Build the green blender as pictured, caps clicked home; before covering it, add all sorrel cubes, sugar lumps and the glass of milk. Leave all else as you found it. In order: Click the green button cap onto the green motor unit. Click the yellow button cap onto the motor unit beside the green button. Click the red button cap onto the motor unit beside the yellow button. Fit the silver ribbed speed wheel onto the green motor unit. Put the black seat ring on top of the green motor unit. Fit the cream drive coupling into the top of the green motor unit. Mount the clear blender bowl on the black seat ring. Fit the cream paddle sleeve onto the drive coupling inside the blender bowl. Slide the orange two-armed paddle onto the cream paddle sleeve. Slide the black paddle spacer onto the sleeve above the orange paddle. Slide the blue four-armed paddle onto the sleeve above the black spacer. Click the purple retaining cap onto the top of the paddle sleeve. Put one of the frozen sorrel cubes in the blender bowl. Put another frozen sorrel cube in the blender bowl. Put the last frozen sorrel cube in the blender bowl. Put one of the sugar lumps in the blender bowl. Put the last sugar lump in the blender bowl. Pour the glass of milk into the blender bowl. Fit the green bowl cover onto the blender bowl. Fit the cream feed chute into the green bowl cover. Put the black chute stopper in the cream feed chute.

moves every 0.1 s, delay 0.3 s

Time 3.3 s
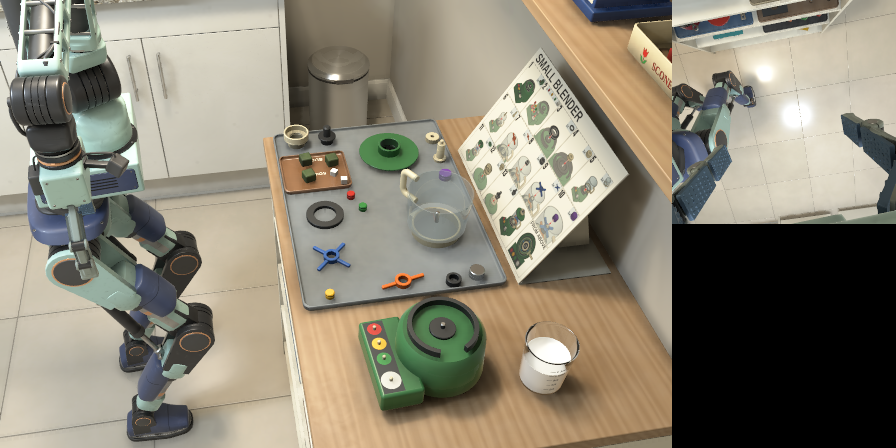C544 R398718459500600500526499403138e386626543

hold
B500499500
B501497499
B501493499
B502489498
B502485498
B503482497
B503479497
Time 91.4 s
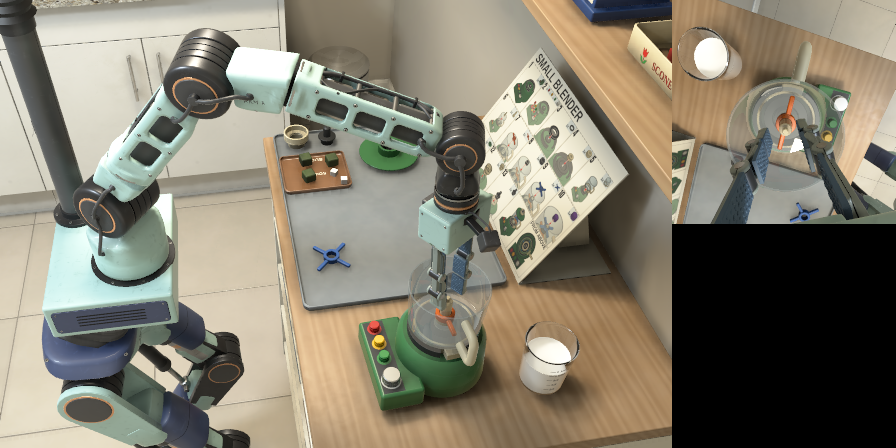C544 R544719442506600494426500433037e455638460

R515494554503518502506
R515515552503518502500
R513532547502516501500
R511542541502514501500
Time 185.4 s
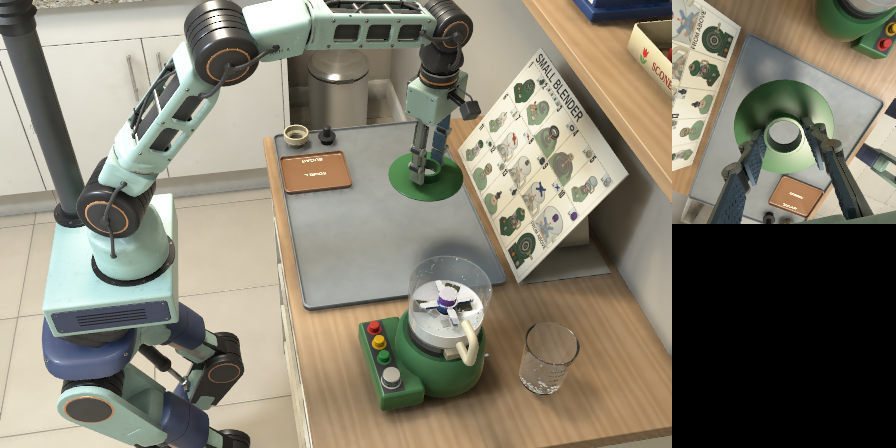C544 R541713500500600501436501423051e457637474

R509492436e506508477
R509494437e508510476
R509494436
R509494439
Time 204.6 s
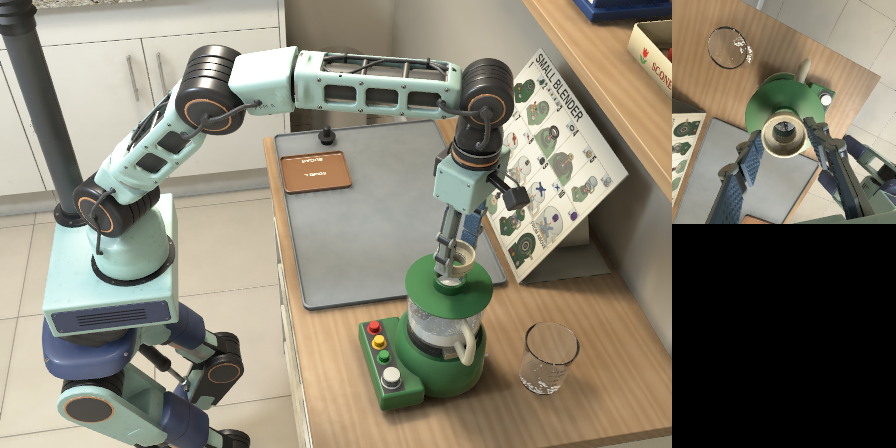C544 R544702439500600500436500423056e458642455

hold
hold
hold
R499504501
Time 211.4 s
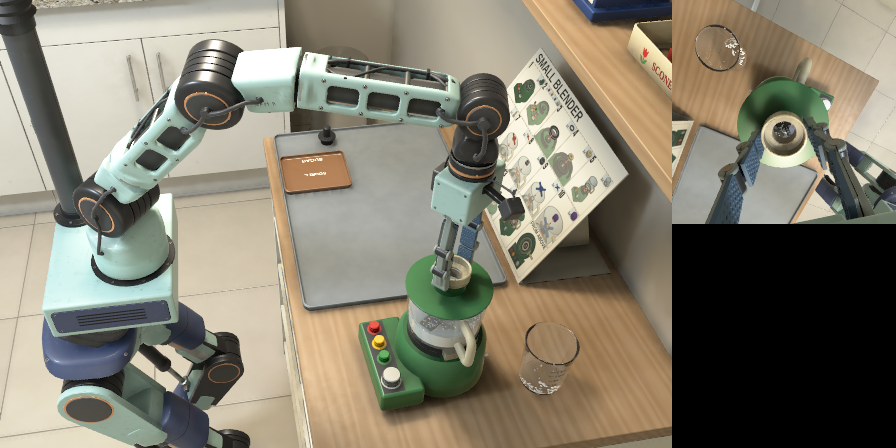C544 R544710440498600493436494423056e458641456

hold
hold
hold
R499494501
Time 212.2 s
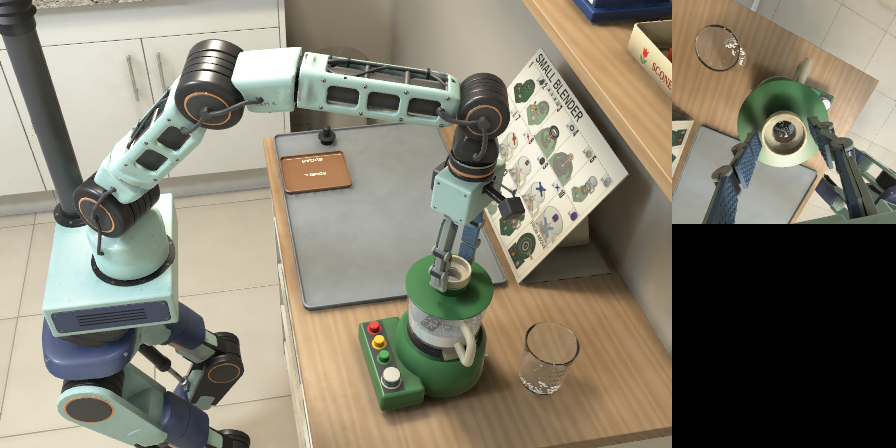C544 R543708440498600493436494423066e458641457

R481503557501499500465
R481509559501498500500
R481511560501498500500
R481511560
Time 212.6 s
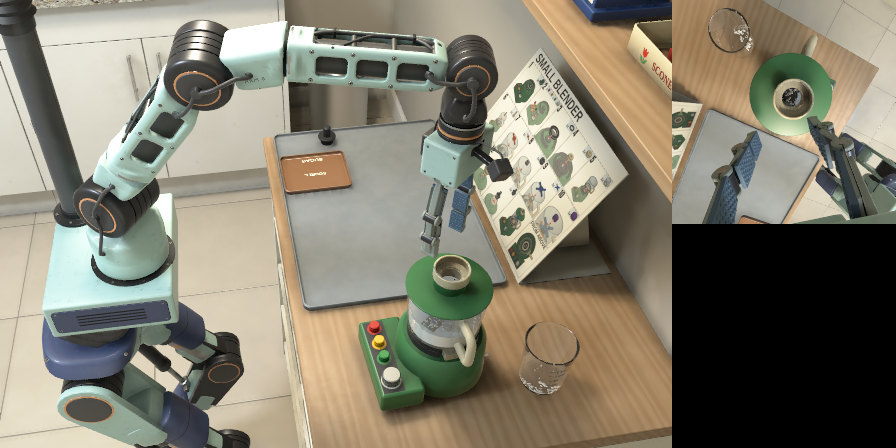C544 R538703456499600493437494422066e451634465

R481511560502499500500e490494513
R481512558
R481514559501498500500
R482514559501498501500
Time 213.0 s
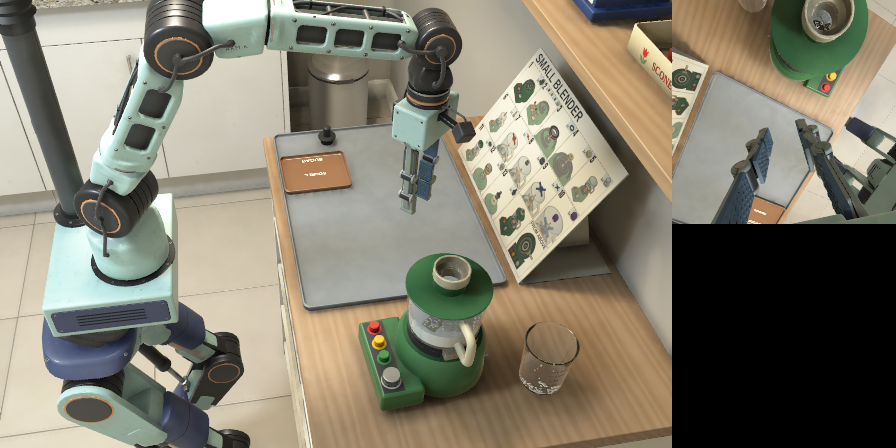C544 R530707483499600494439495421031e444630473

R482515558502499501500
R482517556502499500500
R481518557501498500500
R481520558501498500500
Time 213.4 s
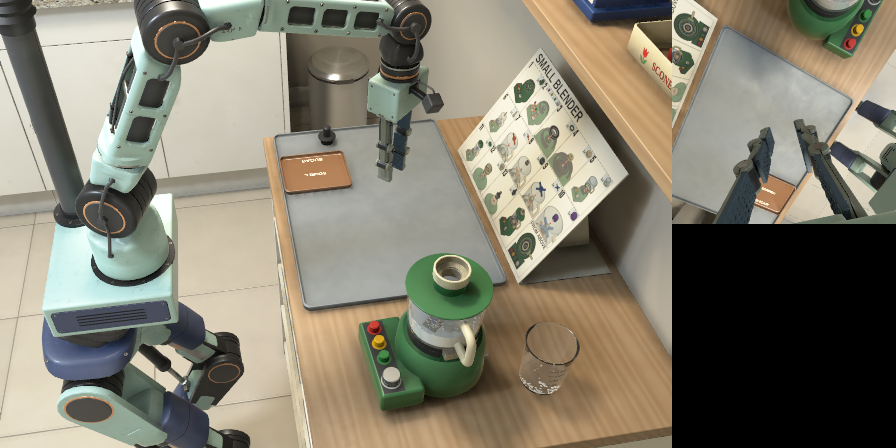C544 R522714509499600495441496420031e443629479

R482521557e512506515
R482522557502499500500e515509517
R482522556e515511521
R482522556501498499500e515512524
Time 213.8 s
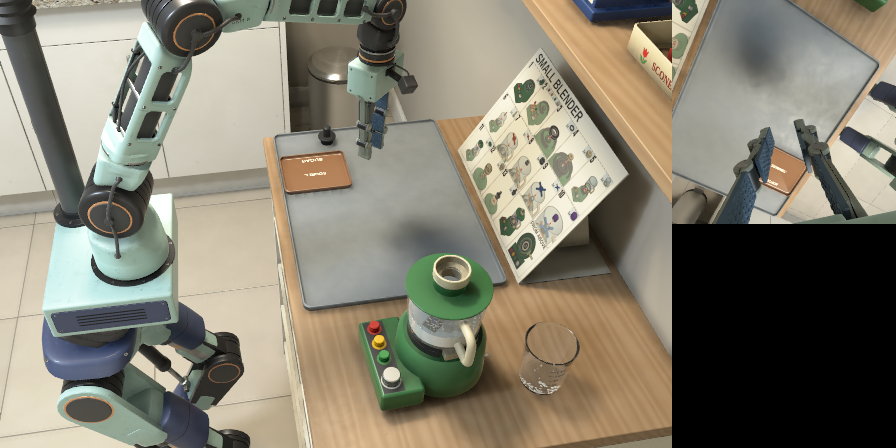C544 R514722534499600497443497418031e447631486

R482524557
R483525556501499500500
R483524554502499500500
R482524555502498500500
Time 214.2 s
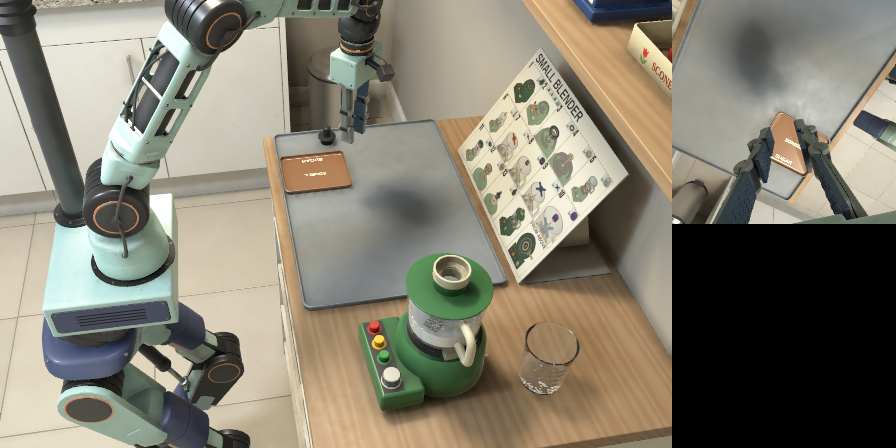C544 R506732559500600497444498417031e454637498

R482524553
R486521545501499499500
R490517533
R494512519
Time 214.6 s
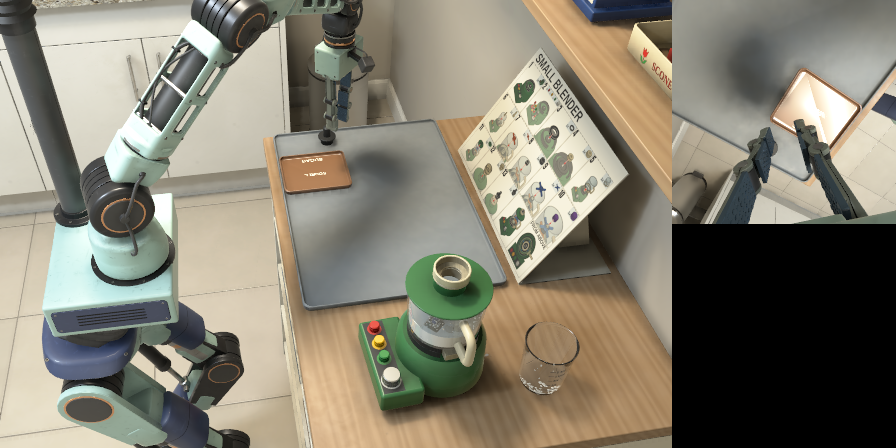C544 R498742583499600499446498416031e459647513

R498508507
R500504501e504502497
Re504501496
hold
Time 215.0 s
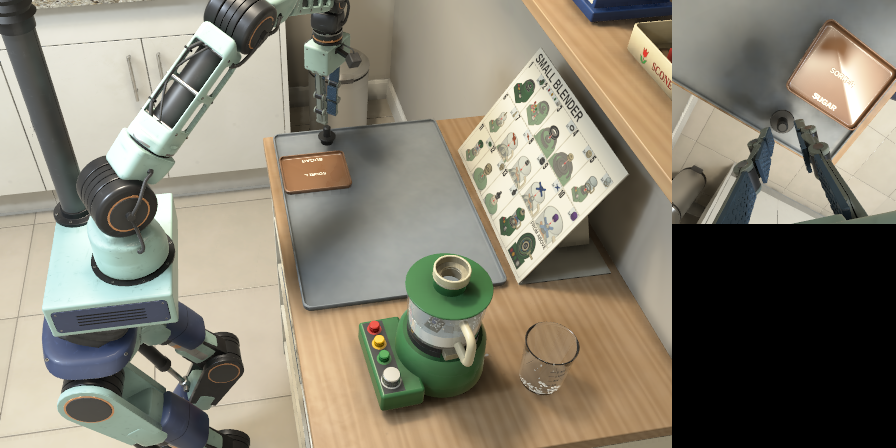C544 R494749596500600499446499416031e460652521

hold
hold
hold
hold
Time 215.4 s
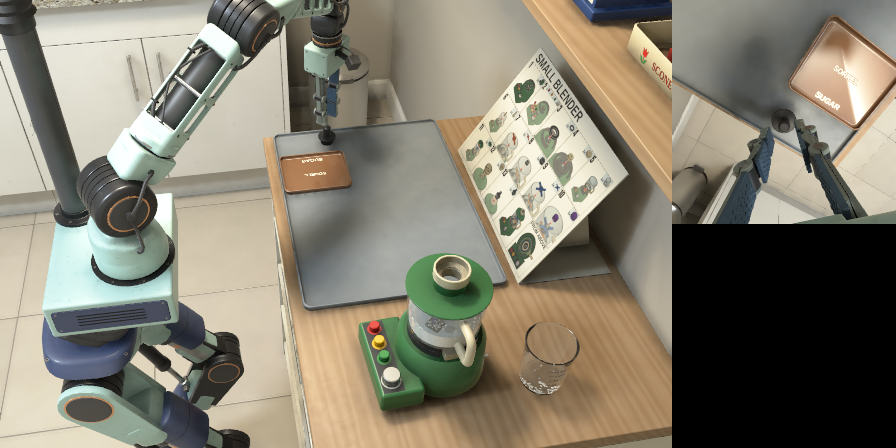C544 R494750596500600500446500416031e461652520

R500506500
R500512500501499500500
R500517500
R500517500
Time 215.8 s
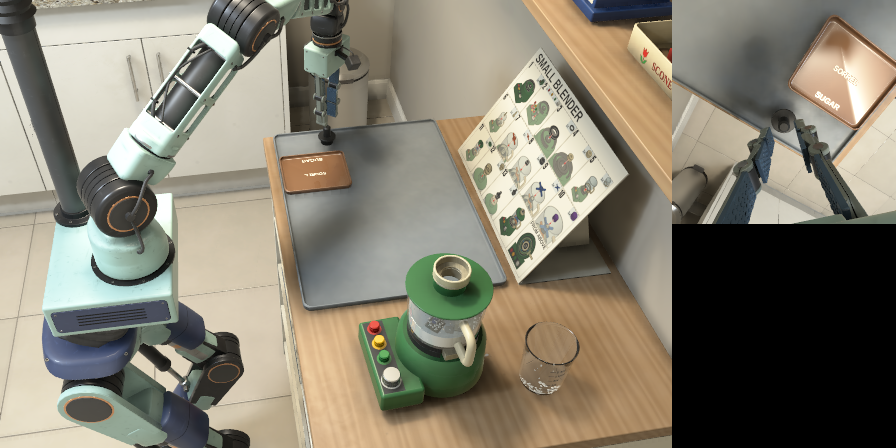C544 R494750596500600500446500416031e461652520

R500514501
R500508500
R500504500
R500501500
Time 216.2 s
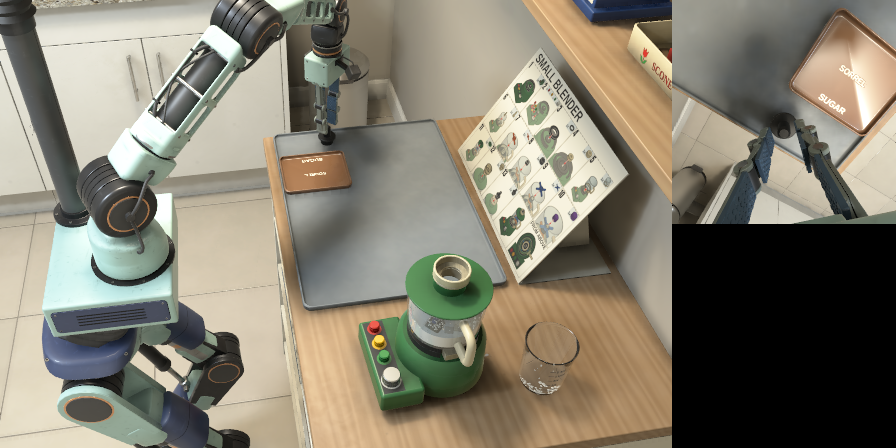C544 R494757596500600500447500415031e463654521

hold
R500499500500500500469
R500500500
hold
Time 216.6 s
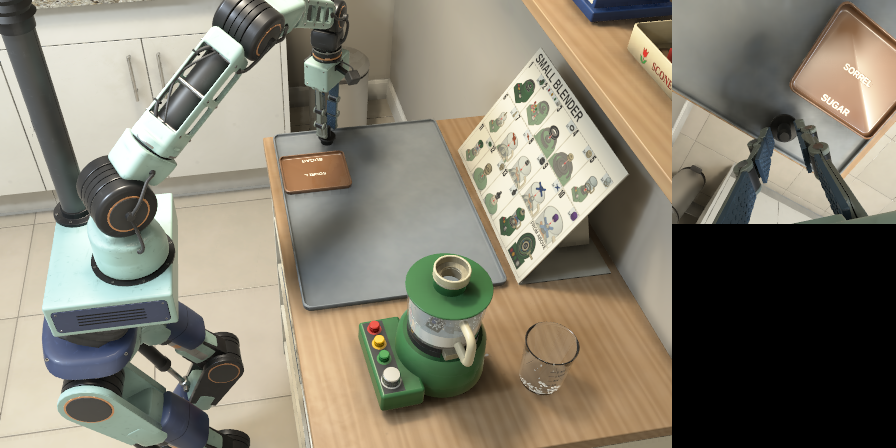C544 R494759596500600500447501415031e463655521

hold
hold
hold
hold
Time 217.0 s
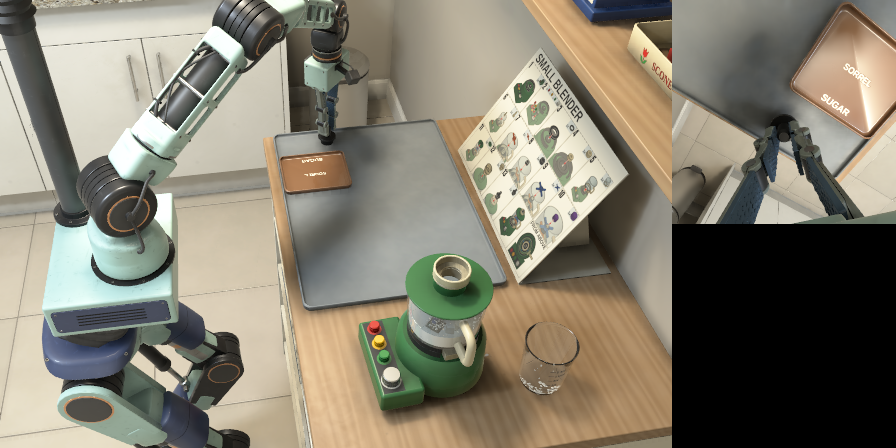C544 R494759596500600501447501415017e463655521

hold
hold
hold
hold
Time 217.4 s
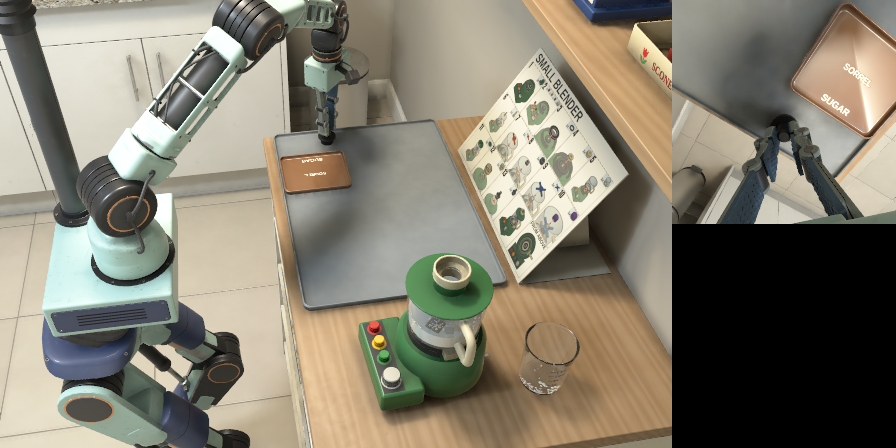C544 R494759596500600501447501415017e463655521

R502493494
R505485485
R510478471
R513476458
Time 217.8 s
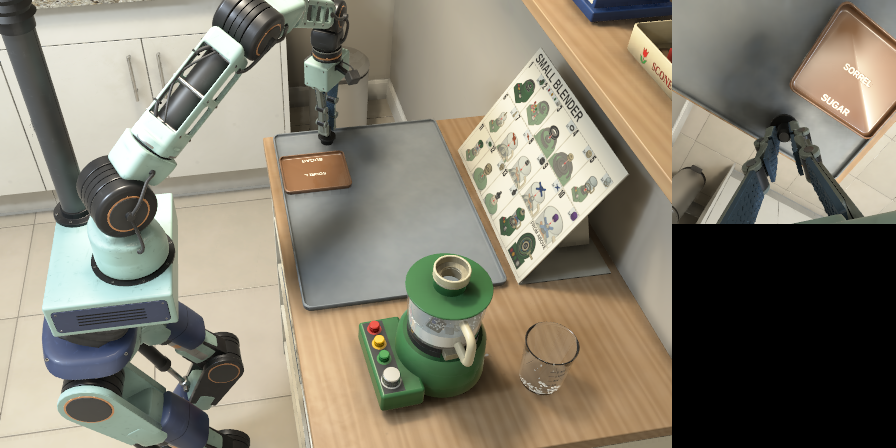C544 R494759595500600500447500415017e462654521

R516475450
R517476447
R518476444499501501500e490481463
R517476446e489484465
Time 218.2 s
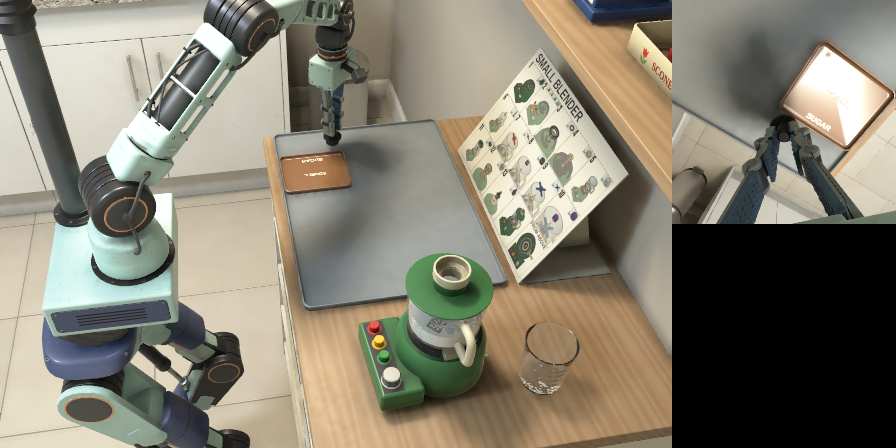C544 R499749581501600501447501415017e459644508

R517476446
R517476446
R517476446
R517476445
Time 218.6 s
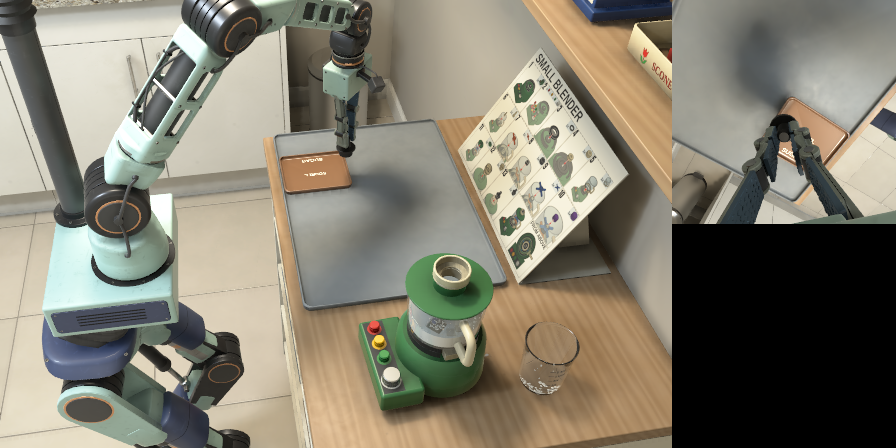C544 R506739557500600501447501416017e454636492

R518476445
R518476446
R517476447
R517476446
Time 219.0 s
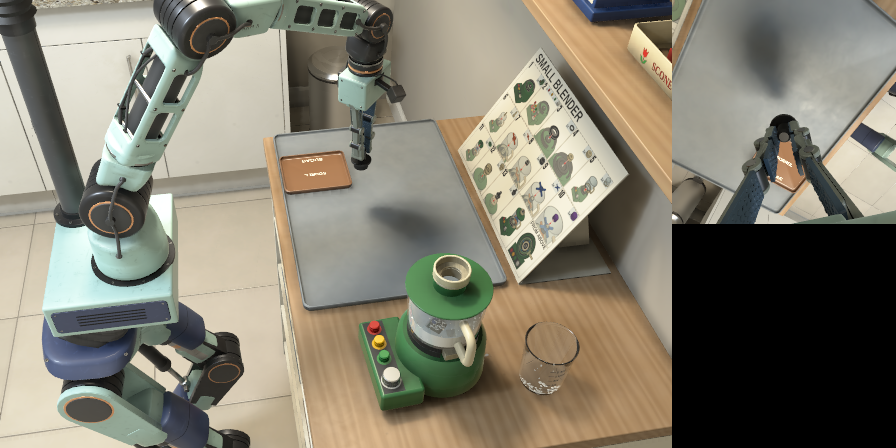C544 R514728533500600501447501415017e446631482

R518476445500500500500e496498483
R517477446
R518477445
R518477445
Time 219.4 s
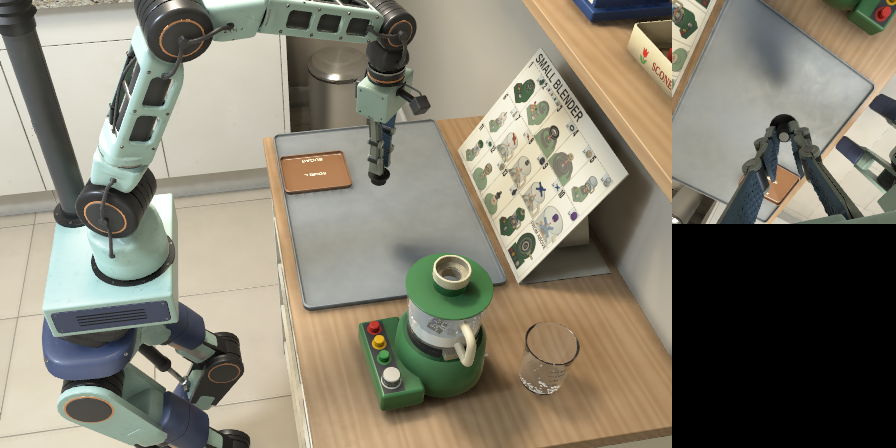C544 R521717509500600501447500415017e442629475

R518477445
R517477446
R517477447
R517477447
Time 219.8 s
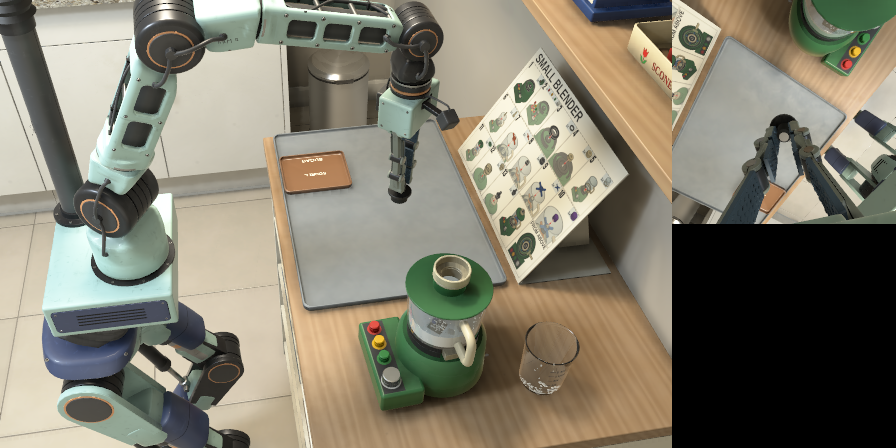C544 R529707485500600501447501415017e444630469

R518477445
R517478446e522518478
R516484452
R513492459
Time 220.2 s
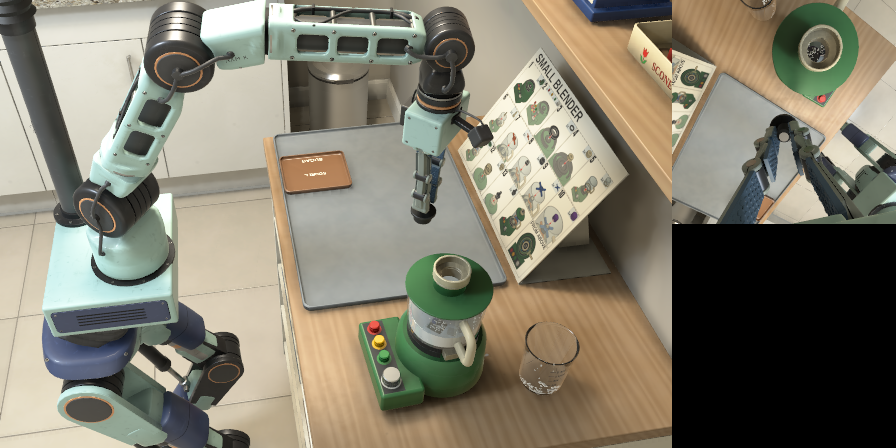C544 R536696461500600501447500415017e451635462

R509506474
R504518489
R501517498
R500510501
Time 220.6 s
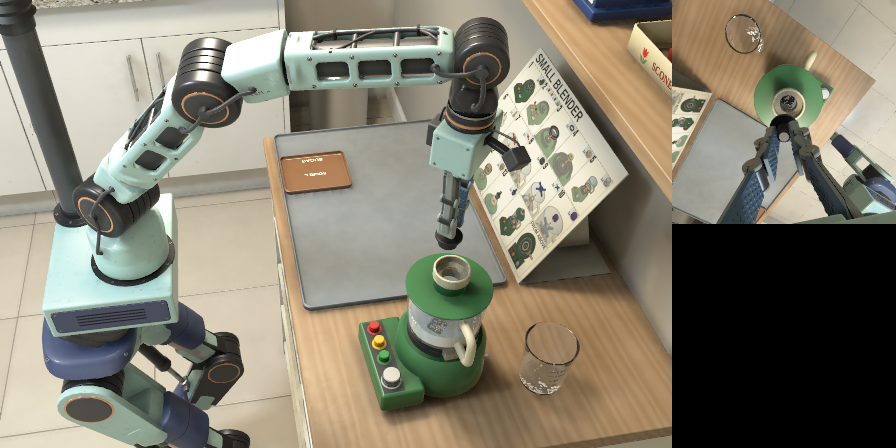C544 R542691441500600501446500416017e459642455

hold
hold
hold
R500500500
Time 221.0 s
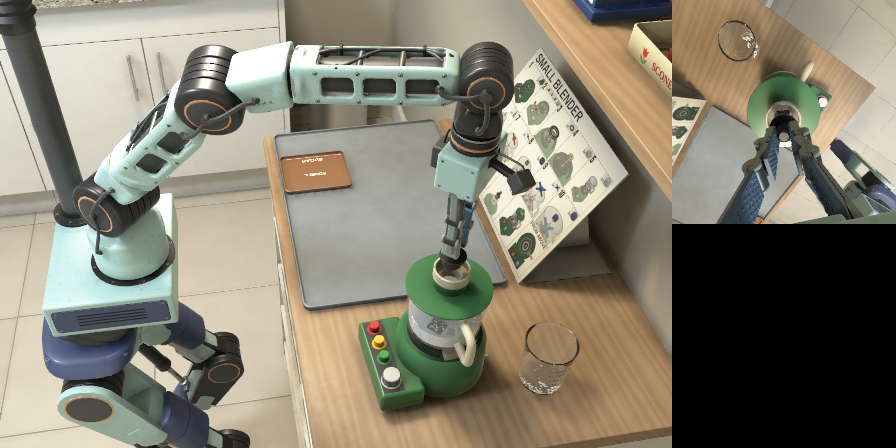C544 R543697440500600500447500415017e458642454

hold
hold
R501505500
R501511499
